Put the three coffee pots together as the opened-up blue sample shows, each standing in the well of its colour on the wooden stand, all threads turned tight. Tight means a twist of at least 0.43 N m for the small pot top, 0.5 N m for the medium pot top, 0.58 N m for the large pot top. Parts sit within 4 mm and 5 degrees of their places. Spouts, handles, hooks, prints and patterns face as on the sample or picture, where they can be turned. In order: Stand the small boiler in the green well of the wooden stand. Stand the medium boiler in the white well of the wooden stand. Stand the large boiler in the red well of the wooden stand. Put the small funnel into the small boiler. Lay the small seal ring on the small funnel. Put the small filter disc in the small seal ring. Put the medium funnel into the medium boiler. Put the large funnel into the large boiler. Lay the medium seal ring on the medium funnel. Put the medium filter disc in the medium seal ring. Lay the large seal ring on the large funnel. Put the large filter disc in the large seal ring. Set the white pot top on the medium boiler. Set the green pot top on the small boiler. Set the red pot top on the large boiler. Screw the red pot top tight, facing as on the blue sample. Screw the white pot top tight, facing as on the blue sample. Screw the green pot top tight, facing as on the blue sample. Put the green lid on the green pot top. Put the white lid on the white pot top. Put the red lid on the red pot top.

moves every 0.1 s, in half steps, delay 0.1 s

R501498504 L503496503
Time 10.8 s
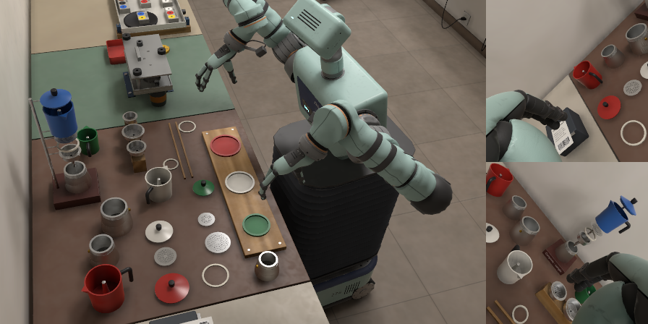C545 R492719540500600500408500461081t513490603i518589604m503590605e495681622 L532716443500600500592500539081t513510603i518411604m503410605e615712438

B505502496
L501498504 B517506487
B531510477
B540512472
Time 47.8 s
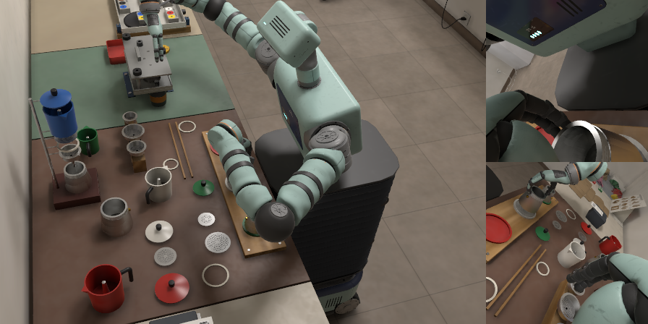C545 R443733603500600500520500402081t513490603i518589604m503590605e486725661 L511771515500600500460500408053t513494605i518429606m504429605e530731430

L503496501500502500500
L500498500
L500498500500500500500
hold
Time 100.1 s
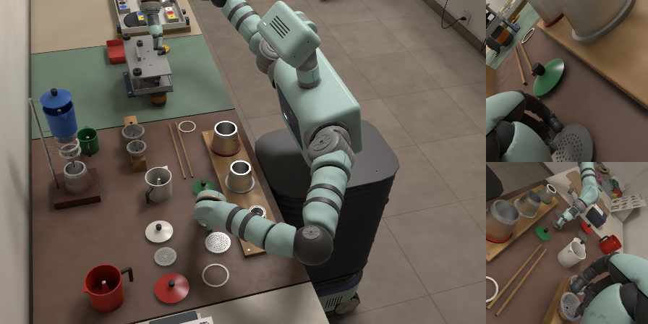C545 R443733603500600500520500402036t513506595i513573595m505537562e493713663 L487798481500600500528500404029t513489591i513432592m505463562e551739420

Lt501496500i501505499m500500497
Lt501494500i501506499
Lt501494499i501506498m500500497
Li500504499m500500497
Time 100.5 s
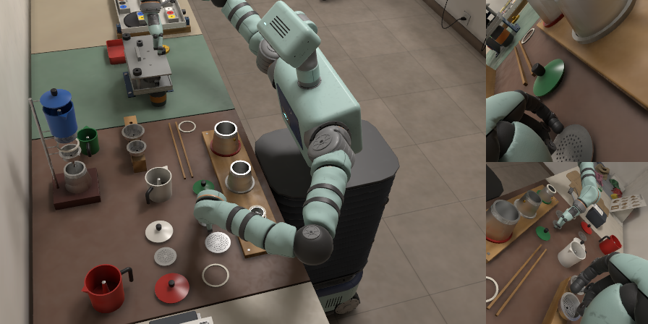C545 R443733603500600500520500402036t513506595i513573595m505537562e493713663 L487797482500600500528500404028t513489592i513433592m505463560e551739420

Lt500496499i500502500
Lt500497499i500502500m500500497
hold
hold
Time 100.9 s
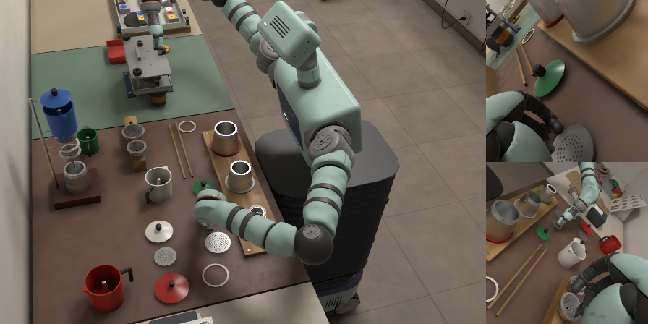C545 R443733603500600500520500402036t513506595i513573595m505537562e493713663 L487797482500600500528500404026t513487591i513434591m505463556e551738420

hold
L502500499t500495499i500505499
L502496499
L502492499t500494499i501506499m500499499
L500486500
L503478501500506500500
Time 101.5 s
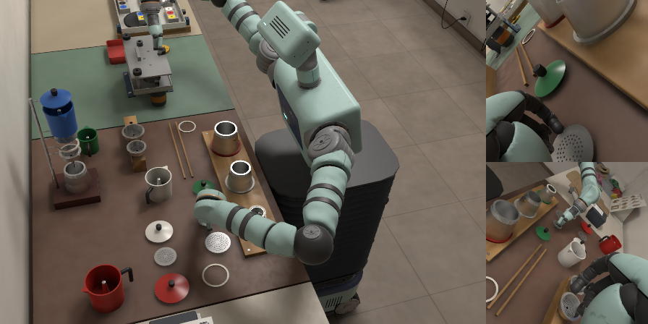C545 R443733603500600500520500402036t513506595i513573595m505537562e493713663 L487797482500600500528500404026t513486591i513434591m505463555e552738420

L503466501500518500500i501507498m500500498
L502452499500528500500
L503440501500532500500
L513432499500532500500
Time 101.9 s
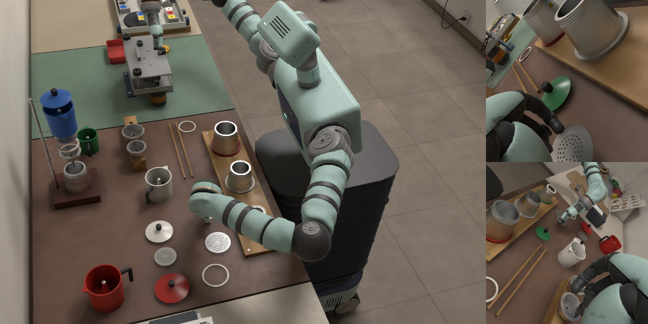C545 R443733603500600500520500402036t513506595i513573595m505537562e493713663 L487788482500600500513500401026t513486591i513434591m505463553e550736421

L530428495500532500500
L554440490500532500500
L577460488500534500500
L587476486499534498500
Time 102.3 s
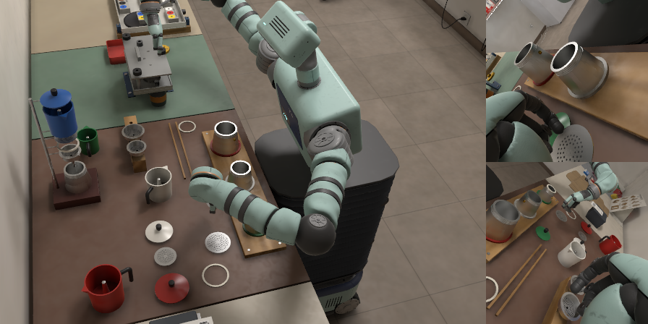C545 R443733603500600500520500402036t513506595i513573595m505537562e493713663 L496775480499600500488500401026t513486591i513434591m505463553e552730421

L590488485499532498500
L585492487499532498500
L577492488499534498500
L564496488501534497500
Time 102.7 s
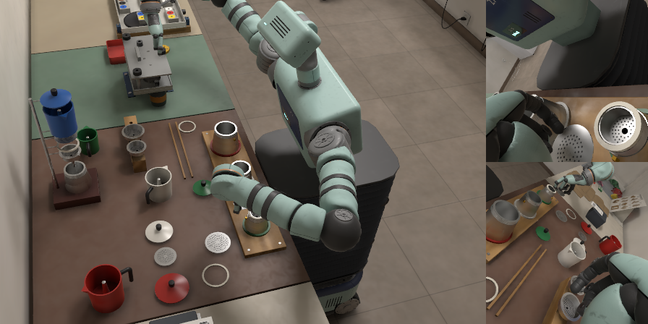C545 R443733603500600500520500402036t513506595i513573595m505537562e493713663 L514772477499600500464499407026t513486591i513434591m505463553e564724419

L550498491501534497500
L533500496499526498500
L515500499
L506498500
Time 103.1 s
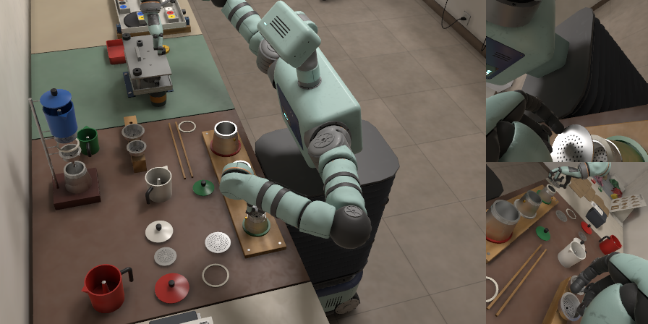C545 R443733603500600500520500402036t513506595i513573595m505537562e493713663 L523772475500600500445500417026t513486591i513434591m505463553e569721420

hold
hold
L502508499
L500518500
L499520498
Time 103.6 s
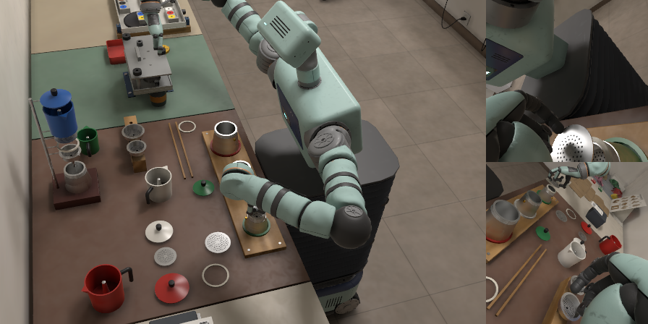C545 R443733603500600500520500402036t513506595i513573595m505537562e493713663 L523773475500600500445500416026t513486591i513434591m505463553e569721420

L499516498
L502512499
L503510501
L503506501
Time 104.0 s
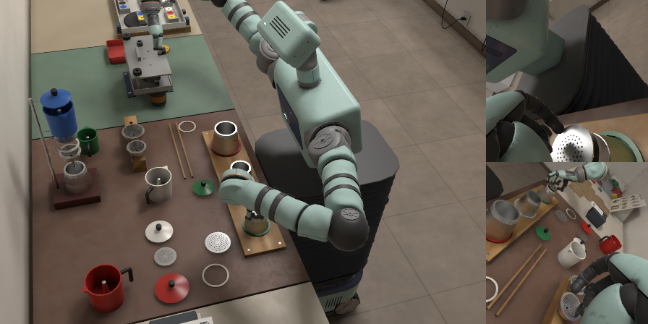C545 R443733603500600500520500402036t513506595i513573595m505537562e493713663 L523777475500600500445500416026t513486591i513434591m505463553e568723419

L502504499499502503500
hold
L503498501500500500500
hold
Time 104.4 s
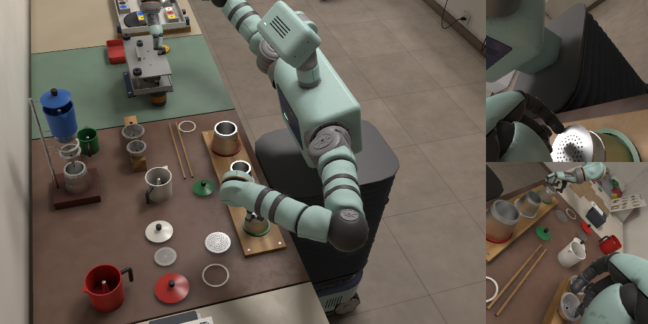C545 R443733603500600500520500402036t513506595i513573595m505537562e493713663 L523779475499600500444499417026t513486591i513434591m505463553e568723419

hold
R499506481500506500500 L502496499i501507499
R496516461500512500500 L502494499t500497501i500504501m500500502
R492526445500514500500 L502494499t500503503i500498503m500500505
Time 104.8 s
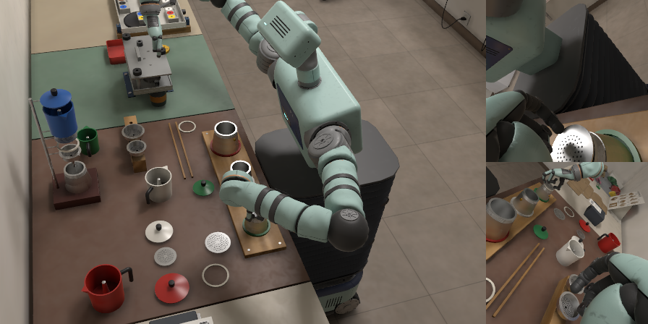C545 R442734600500600500517500401036t513506595i513573595m505537562e492713663 L523778475500600500445500417026t513486591i513434591m505463553e568723419

R491532431500514500500e472504478 L502494499t500508504i499493504
R488538419500514500500 L503492501t500509503i499492503m500500505
R487540411498514501500 L503492501m500500505
R486544407499514503500 L502488499t500503501
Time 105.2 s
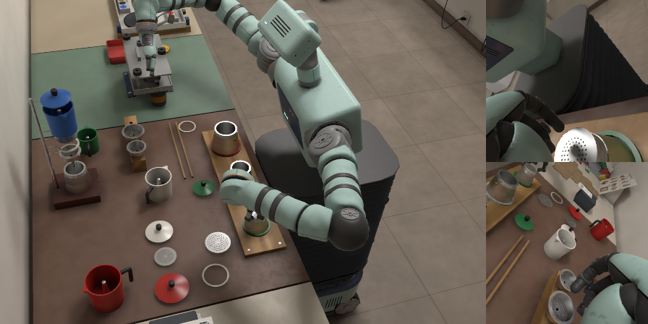C545 R439743584501600501506501400036t513506595i513573595m505537562e486714658 L523777475500600500445500417036t513494595i512427596m505463559e568723419

R486546407499516503500 L500480500
R486544407498516501500 L503470501
R486544407498514501500 L502460499500498500500m500501501
R486544407499514503500 L492454490500484500500
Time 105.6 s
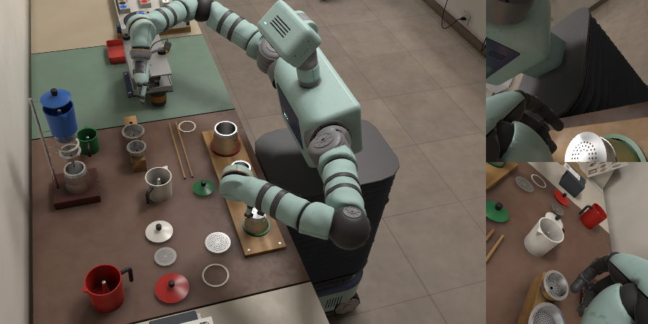C545 R435753563501600500495501400036t513506595i513573595m505537562e476718648 L523773475500600500445499417038t513495595i512426596m505463562e569721420

R487544409499514503500 L480452480500470500500
R487538415499514503500 L467448470500466500500
R489534425498514501500e475508439 L457444461500464500500
R490528442498516501500e481508450 L453442456500464500500
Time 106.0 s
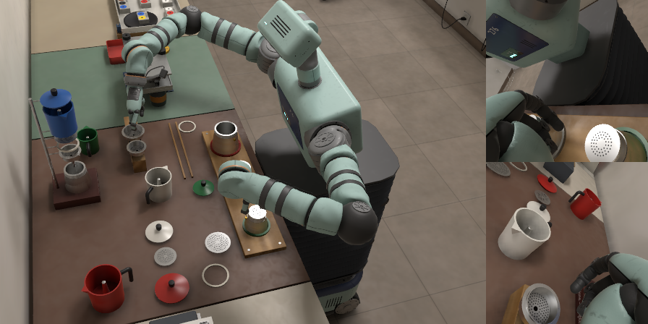C545 R432763544501600500485500401036t513506595i513573595m505537562e467723633 L517762469500600499464499407038t513495595i512426596m505464563e572718420

R494520457499514503500 L450442453500466500500
R498510477499508503500 L448442454500466500500
L449440455500464500500e477496500
L451442457498464501500e473494502
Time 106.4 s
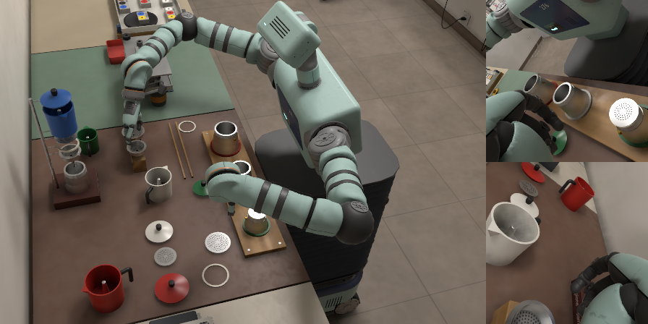C545 R430767536500600500477500403036t513506595i513573595m505537562e464724625 L505749458501600500490501400038t513495595i512426596m505464563e570718420

R501496504500500500500 L453444456498464501500e468498501
L456450459499464503500e473498502
L461456466499466503500
L468462474498466501500
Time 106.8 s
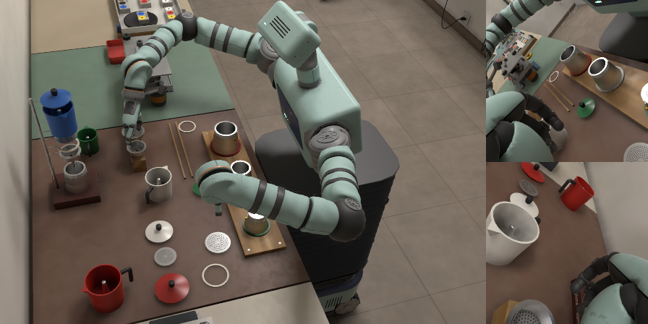C545 R430767536500600500477500403036t513506595i513573595m505537562e464724625 L494738449500600500518500402038t513495595i512426596m505464563e565716421

R503496503 L478472483498466501500
L490484491500478500500
hold
hold
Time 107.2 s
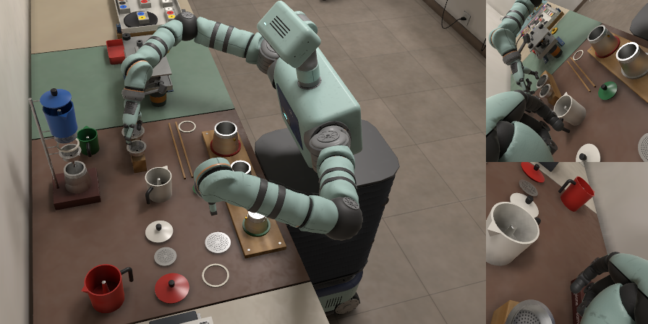C545 R430767536500600500477500403036t513506595i513573595m505537562e464724625 L490733445501600501537500407038t513495595i512426596m505464563e564715421

L501498504
hold
L501496504
R501498504 L501496504
R500498506 L500496506
hold
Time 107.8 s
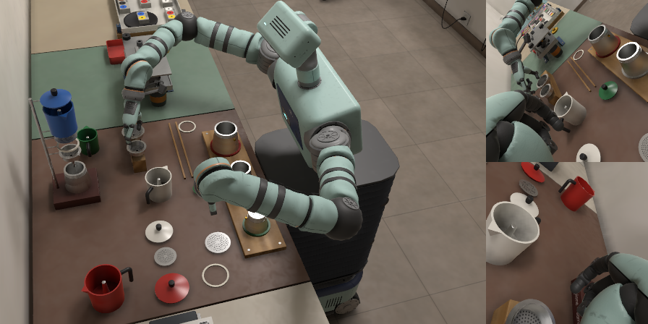C545 R430767536500600500477500403036t513506595i513573595m505537562e464724626 L490733445500600500537500407038t513495595i512426596m505464563e563715421

hold
hold
R503510503
R503524503
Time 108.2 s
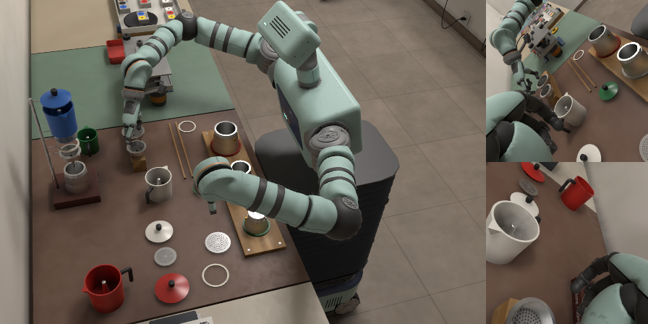C545 R430767536500600500477500403036t513506595i513573595m505537562e464724626 L490733445500600500537500407038t513495595i512426596m505464563e563716421

R503532503
R501534504
R501528504
R503522503
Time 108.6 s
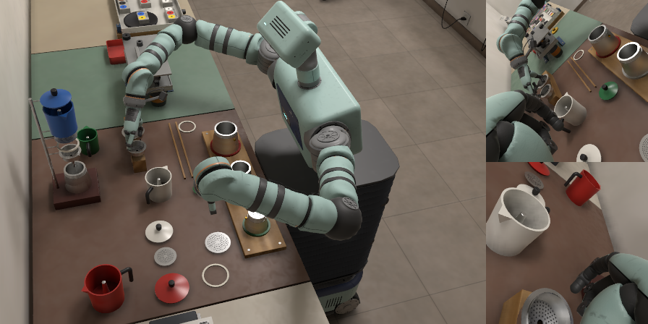C545 R430775537500600500477500403036t513506595i513573595m505537562e464727626 L490733445500600500537500407038t513495595i512426596m505464563e563716421

R503514501
R501506502
hold
hold
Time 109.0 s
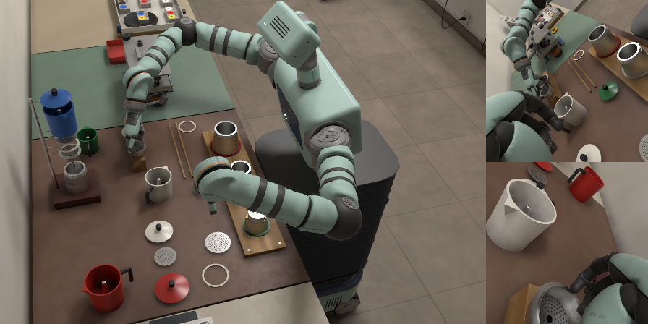C545 R430778537500600500477500403037t513506594i513573595m505537562e464729626 L490733445500600500537500407038t513495595i512426596m505464563e563716421

R503498501t500501500i500498500
Rt500505500i501494499m500500499
Rm500500498
Rm500500497
hold
Rt500504500i500496500m500500498
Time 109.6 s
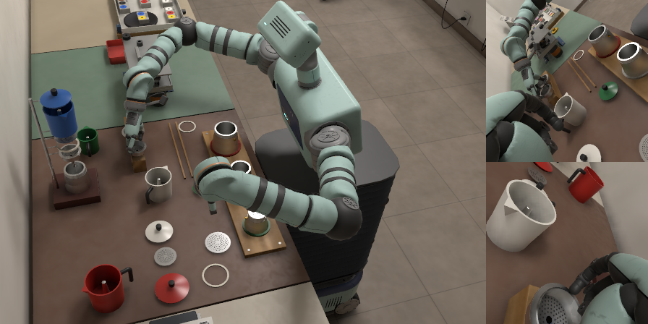C545 R430778537500600500477500403033t513508594i513570594m505537559e464729626 L490733445500600500537500407038t513495595i512426596m505464563e563716421

Rt500505499i500495499m500500498
R501498502t500506499m500500498
R501494502i501494499m500500498
R503488503t500507500i501493499m500500498
R503480503
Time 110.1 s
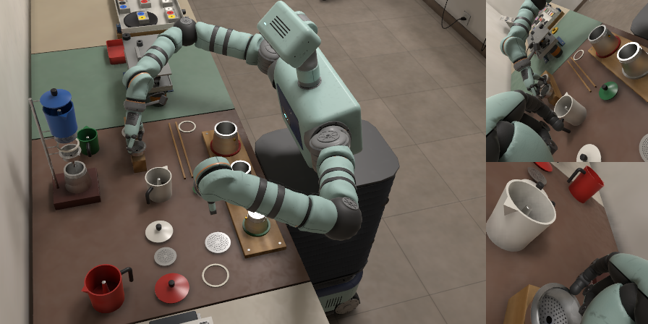C545 R430778537500600500477500403033t513508594i513570594m505537557e464729626 L490733445500600500537500407038t513495595i512426596m505464563e563716421

R503466501t501509499i501491498m500500498
R501452502
R501434504500496500500
R507422502500490500500t500510498i501490498m500501498
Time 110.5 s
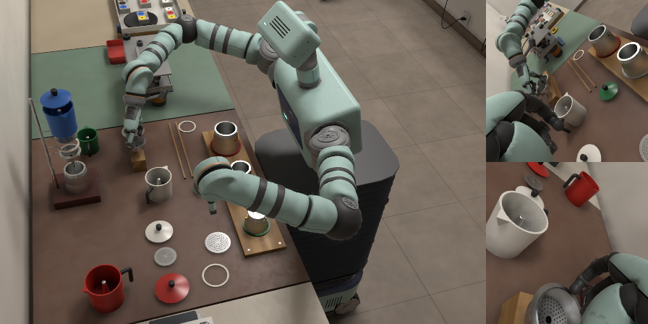C545 R430771537500600500477500403033t513509594i513570594m505537555e464726626 L490733445500600500537500407038t513495595i512426596m505464563e563716421

R538432492500482500500
R571450484500476500500
R593472480500474500500
R603490478500472500500
